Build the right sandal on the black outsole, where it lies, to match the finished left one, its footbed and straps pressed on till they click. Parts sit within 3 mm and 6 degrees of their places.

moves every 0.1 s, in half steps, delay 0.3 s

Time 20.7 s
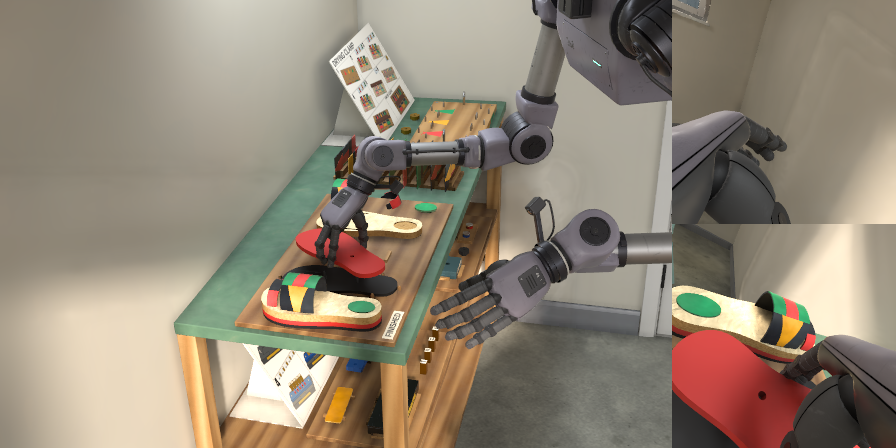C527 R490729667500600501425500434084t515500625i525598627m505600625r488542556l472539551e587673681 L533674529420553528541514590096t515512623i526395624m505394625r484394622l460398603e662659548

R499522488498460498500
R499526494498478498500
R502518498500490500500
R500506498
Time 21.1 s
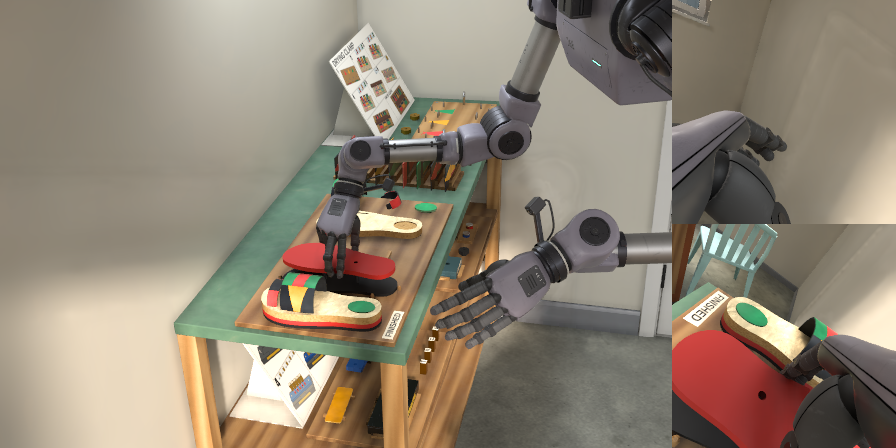C527 R490732662500600501461501408084t515500625i525598627m505600625r488542556l472539551e576670682 L533674529420553528540514590096t515512623i526395624m505394625r484394622l460398603e662659548

hold
hold
hold
R500502502500500502500
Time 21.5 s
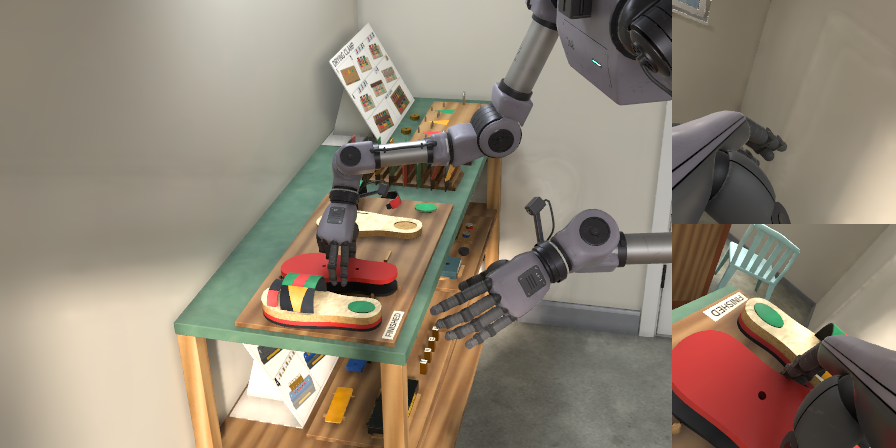C527 R490735661500600500471500404084t515500625i525598627m505600625r488542556l472539551e572668681 L533674529420553528541514590096t515512623i526395624m505394625r484394622l460398603e662659548

R500506504500498504500
R500510504500498504500
R500512500
R500512498
R500512498
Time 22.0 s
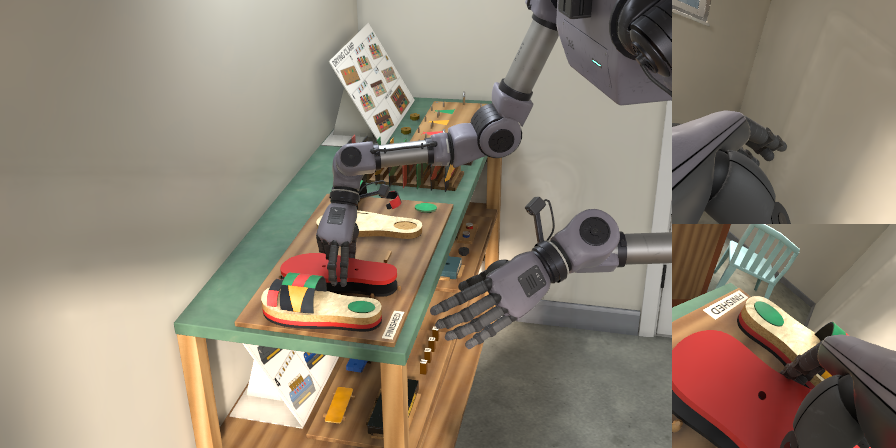C527 R489736662499600500471500404084t515500625i525598627m505600625r488542556l472539551e572669682 L533674529420553528541514590096t515512623i526395624m505394625r484394622l460398603e662659548

R500512500
R500512500
R498510500
R498512500
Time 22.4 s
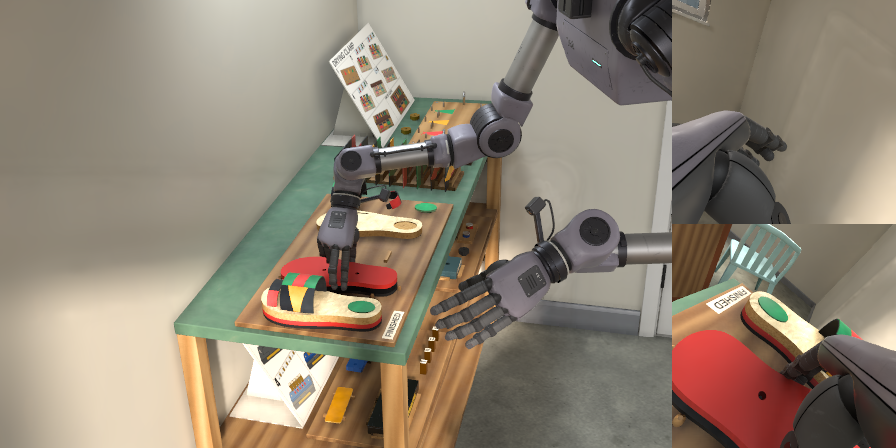C527 R489738662497600500472500404084t515500625i525598627m505600625r488542556l472539551e572668681 L533674529420553528541514590096t515512623i526395624m505394625r484394622l460398603e662659548

R500510500
hold
hold
Rt500510501i500498501m500492501r500501500l500501500
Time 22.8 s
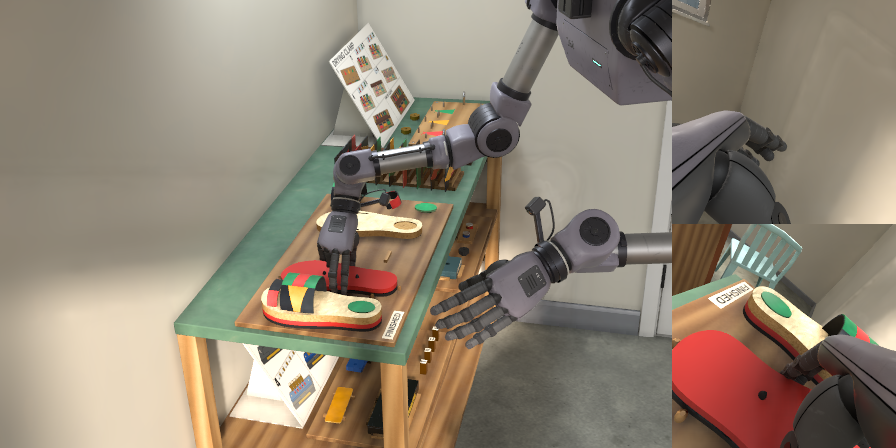C527 R489741662497600500472500404084t515500625i525598627m505600625r488542556l472539551e570668681 L533674529420553528541514590096t515512623i526395624m505394625r484394622l460398603e662659548

Rt500502500i500499500m500498500r500501500l500501500
Rt500499500i500501500m500501500r500499500l500499500
R502502502r500499500l500499500
Ri500502499m500501500
R500496502t500500501m500501500
R502472504500500502500t500497500m500504500
R507448513503500506500t500491499i501505499m500505500r500499504l500499503
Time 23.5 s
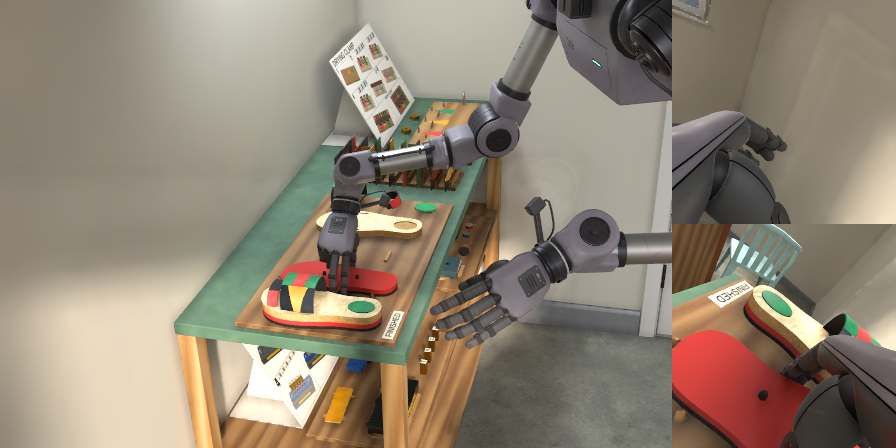C527 R489741662497600500472499404087t515497624i525598627m505601625r488542556l472539551e570668681 L533674529420553528541514590096t515512623i526395624m505394625r484394622l460398603e662659548

R518444544505500514500t501491498i501509497r500499505l500499505
R531454575506500522500m500502500r500499505l500499505
R542468598506500525500t500498499r500499506l500499505
R547478608506500525500
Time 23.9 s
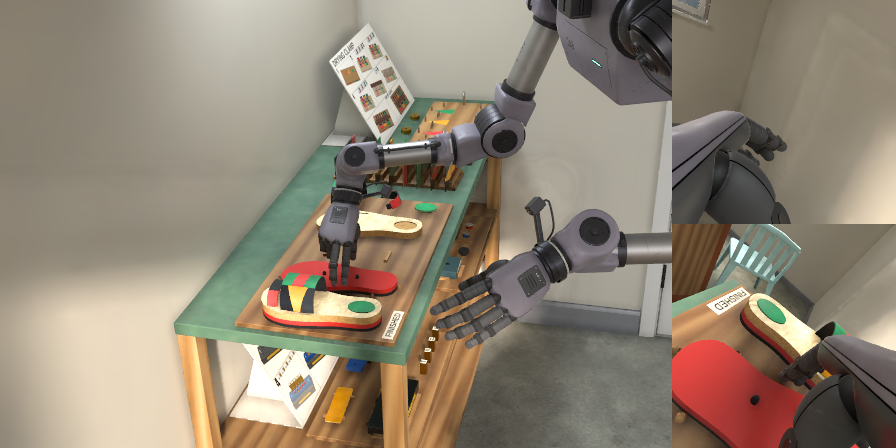C527 R490734664494600502472500404096t515491624i525598627m505605625r488541558l473538553e574669682 L533674529420553528541514590096t515512623i526395624m505394625r484394622l460398603e662659548

R544488606506500524500
R544492606506500524500r500500502l500500501
R545498608506500524500
R543502610508502523500
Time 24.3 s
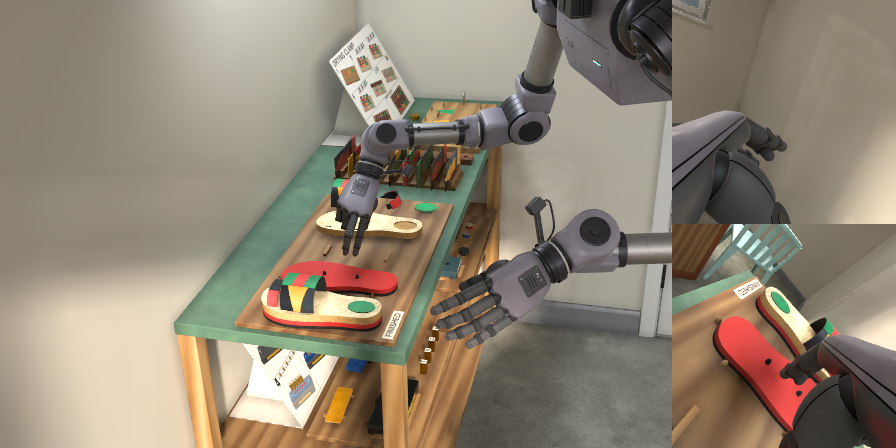C527 R497728681479598506472500404096t515488623i525601626m505606625r489540564l473537558e590670700 L533674529420553528541514590096t515512623i526395624m505394625r484394622l460398603e662659547

R540508603508502521500
R535514593506500522500
R522524566504500516500
R510528539503500510500
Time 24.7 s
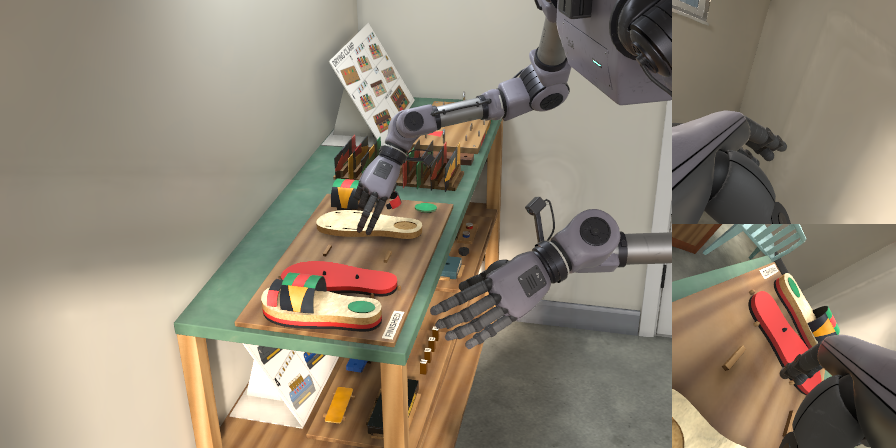C527 R506727707461591512471500404096t515487622i525601626m505606625r489540566l473537559e605660723 L533674529420553528541514590096t515512623i526395624m505394625r484394622l460398603e662659547

R504520516
R501508506502500502500
hold
hold
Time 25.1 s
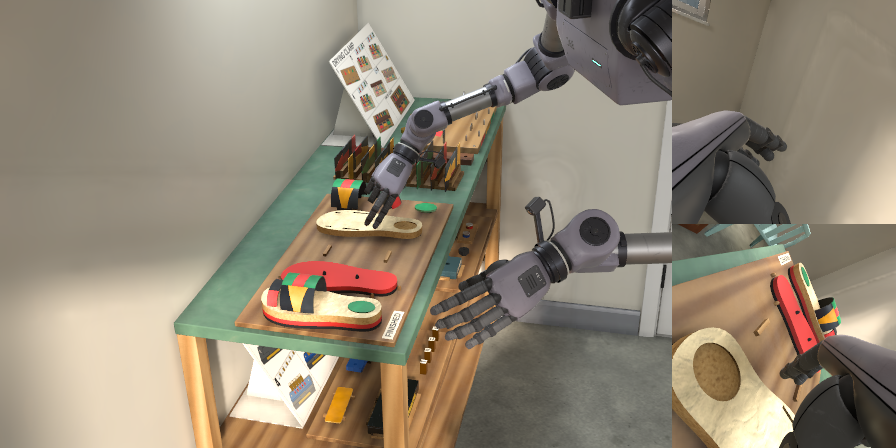C527 R510732719452587514471500404096t515487622i525601626m505606625r489540566l473537559e609652734 L533674529420553528541514590096t515512623i526395624m505394625r484394622l460398603e662659548

hold
hold
R496518500t500502501i500503499m500498500
R494536503
R492540501498500500500
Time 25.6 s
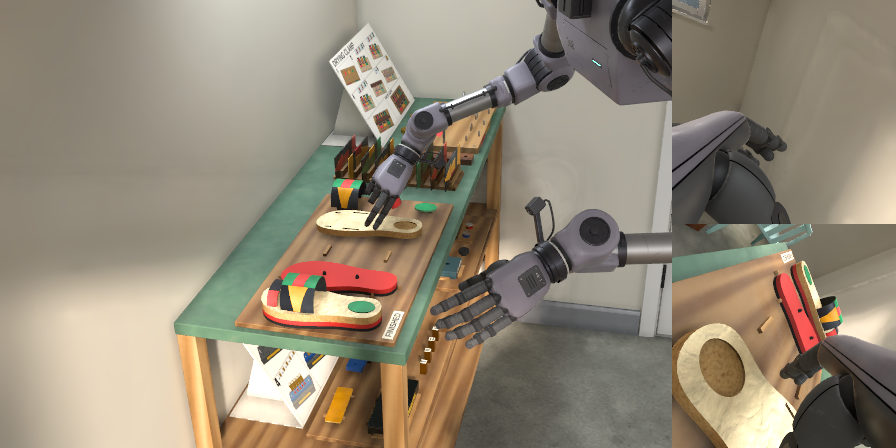C527 R510732719452586515471500404096t515487622i525601626m505606625r489540566l473537559e609652733 L533674529420553528541514590096t515512623i526395624m505394625r484394622l460398603e662659548

R494532501
R496516500
R500506500
hold
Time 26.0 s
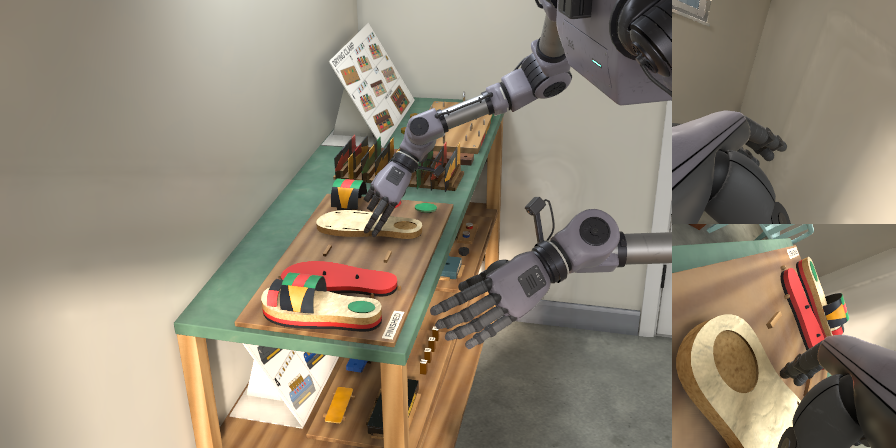C527 R509738720452586514471500404096t515489623i526601626m505605625r489540566l473537559e607655730 L533674529420553528540514590096t515512623i526395624m505394625r484394622l460398603e662659548

hold
Ri500501500m500498500
Rt500504501i500498500m500495500
Rm500495500
Rt500505501i500497500m500495500
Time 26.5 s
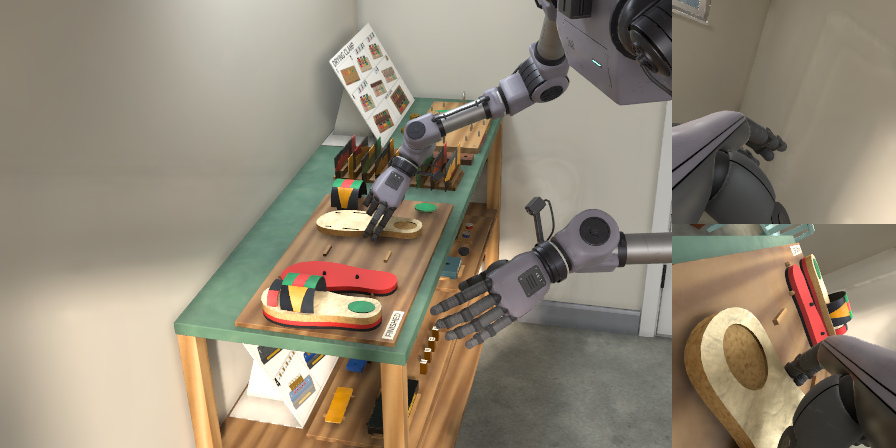C527 R508740720452586514471500404096t515489623i526601626m505604625r489540566l473537559e606657728 L533674529420553528541514590096t515512623i526395624m505394625r484394622l460398603e662659548

Rt500505500i500497499m500495500
Rt500504500i500497500m500495500
Rt500499500i500496500m500499500
Ri500495500
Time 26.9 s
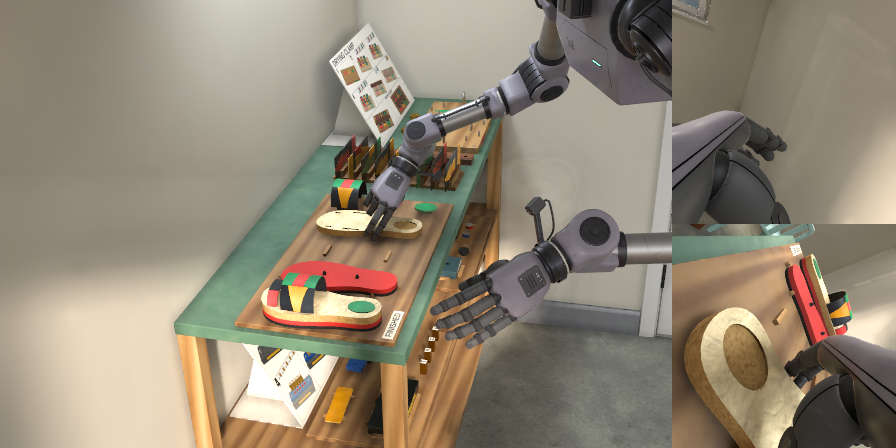C527 R508740720452586514471500404089t515494625i525598626m505598625r489540566l473537559e606657728 L533674529420553528541514590096t515512623i526395624m505394625r484394622l460398603e662659548

Rm500501500
Ri500496500
Ri500499500m500499500
Rt500511502i500496500m500494500r500500499l500500499
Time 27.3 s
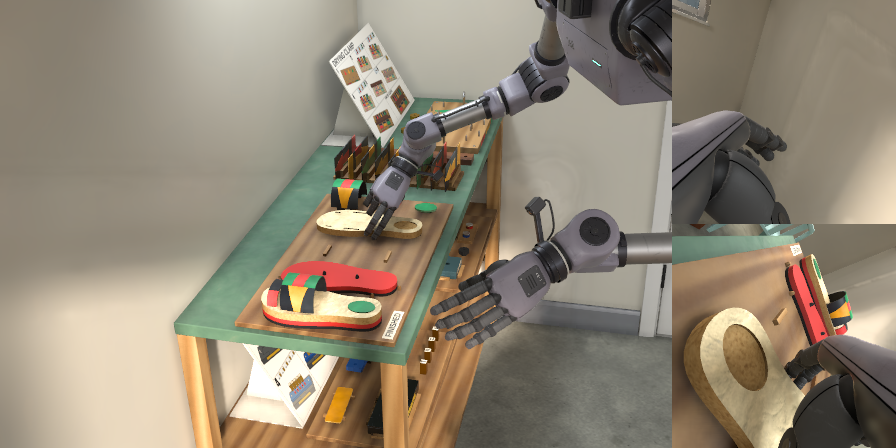C527 R508740720452586514471500404086t515494624i525593626m505597625r489540566l473537559e606657728 L533674529420553528541514590096t515512623i526395624m505394625r484394622l460398603e662659548

Rt500522503i499491501m500489500r500500497l500500498
Rt501528502i499487501m500487500l500500497
R498496500i499486500m500487499r500500497
R498476496m500486499r500500497l500500498
R495456486r500500497l500500498
R486452455r500500497l500500498
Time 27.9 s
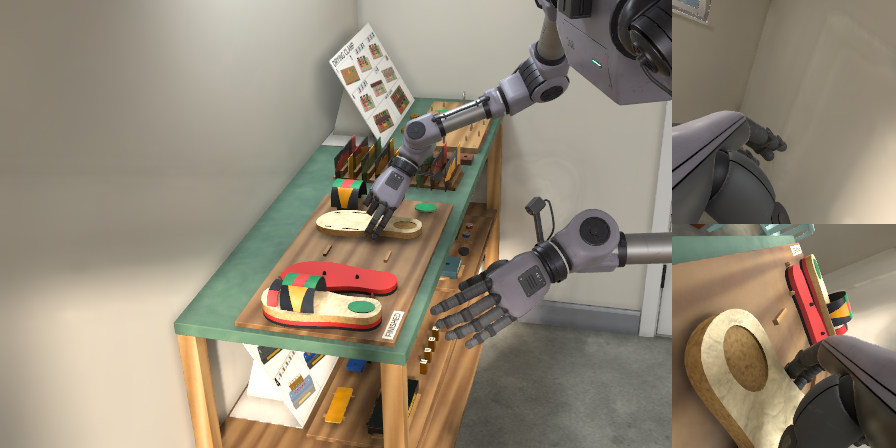C527 R508740720452586514471500404081t515497625i525591626m505596625r489540564l473537557e606657728 L533674529420553528541514590096t515512623i526395624m505394625r484394622l460398603e662659548

R476460422r500501497l500500498
R468470399
R466478393r500501498l500501498
R465488391
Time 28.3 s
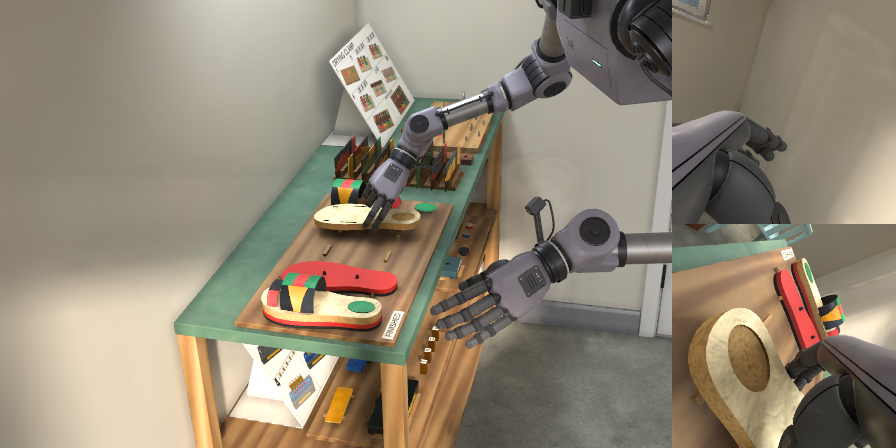C527 R507733716452587514471500404081t515497625i524591625m505595625r489540560l473537555e608656729 L533674529420553528541514590096t515512623i526395624m505394625r484394622l460398603e662659548

R465492389
R465496387r500501499l500501499
R467500391
R468506397
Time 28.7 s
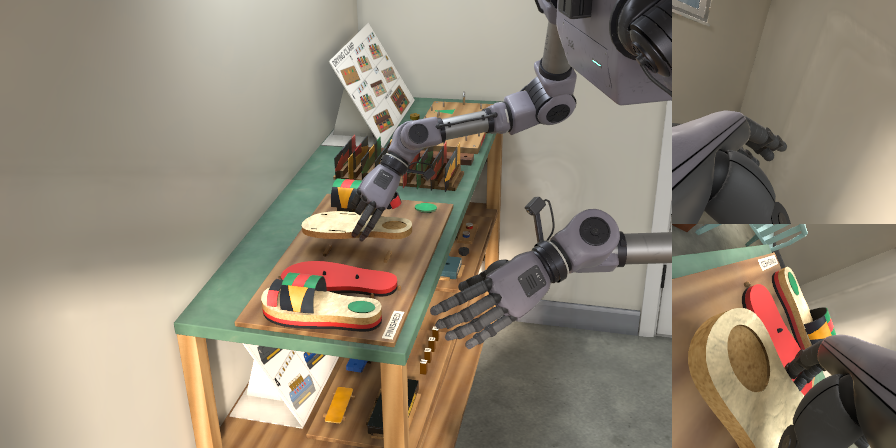C527 R500728694452587514471500404081t515497625i524591625m505595625r488541557l473538552e606666712 L533674529420553528540514590096t515512623i526395624m505394625r484394622l460398603e662659548

R471510406r500501499l500501499
R479518432
R488524457
R496518482
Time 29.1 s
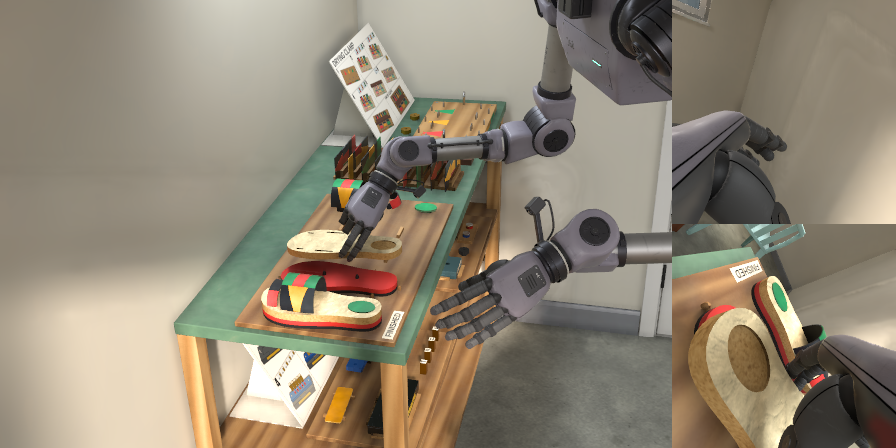C527 R493728671452587514471500404081t515497625i524591625m505595625r488542557l472539551e600673687 L533674529420553528540514590096t515512623i526395624m505394625r484394622l460398603e662659548

hold
hold
hold
R500500500
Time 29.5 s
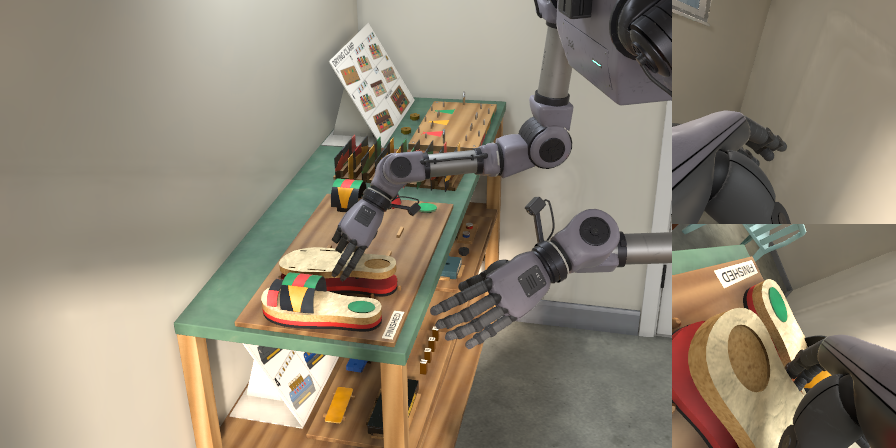C527 R490732661452587514471500404081t515497625i524591625m505595625r488543556l472540551e597674676 L533674529420553528540514590096t515512623i526395624m505394625r484394622l460398603e662659548

R500504500502500504500
R502508500503500508500
R504510498
R502512498
R498510500
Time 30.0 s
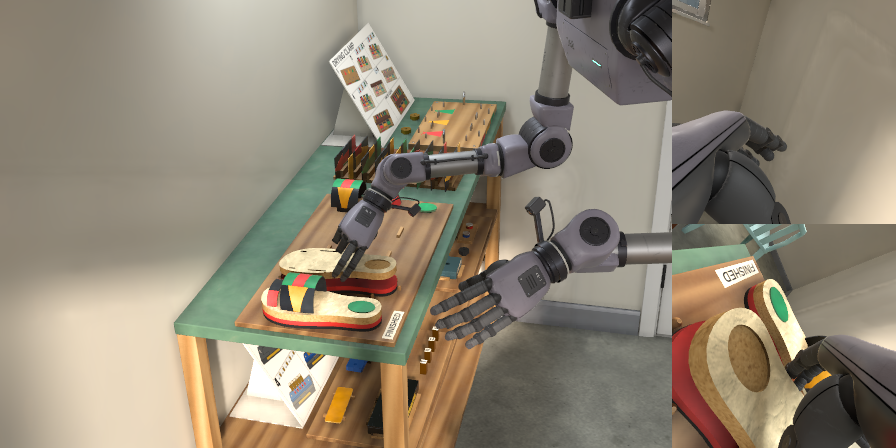C527 R490733661451586515471500404081t515497625i524591625m505595625r488543556l472540551e597674676 L533674529420553528541514590096t515512623i526395624m505394625r484394622l460398603e662659548

R498510500
R500510500
R500512500
R500512500
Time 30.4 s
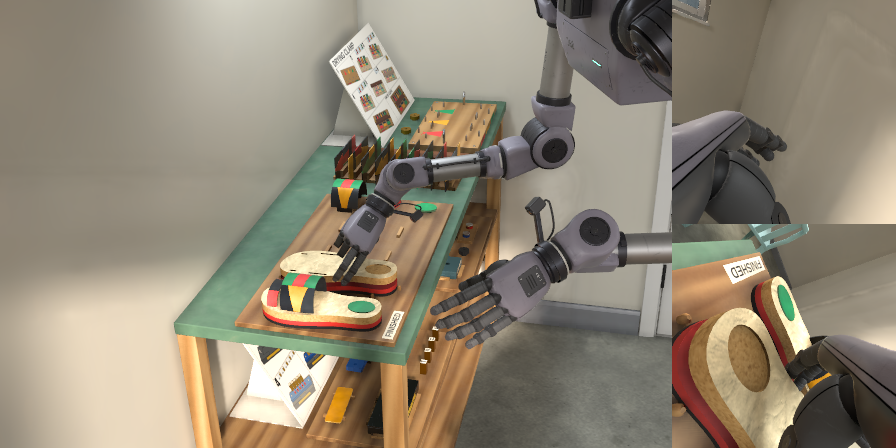C527 R490735661449585515471500404081t515497625i524591625m505595625r488543556l472540551e598674676 L533674529420553528541514590096t515512623i526395624m505394625r484394622l460398603e662659548

R500510500
hold
hold
R502512500t502530500i499484500m500484499
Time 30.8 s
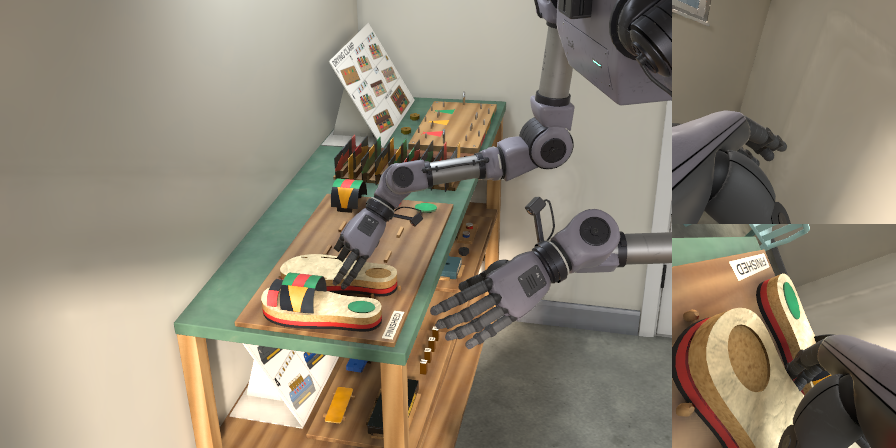C527 R490737661449585515471500404081t515497625i524591625m505595625r488543556l472540551e597674676 L533674529420553528541514590096t515512623i526395624m505394625r484394622l460398603e662659548

R504520500t503542498i498479499m500479498
R506524499t504544497i498478499m500479498
R506526499t505545496i498477499m500477498
R506526499t504546496i498478499m500478498
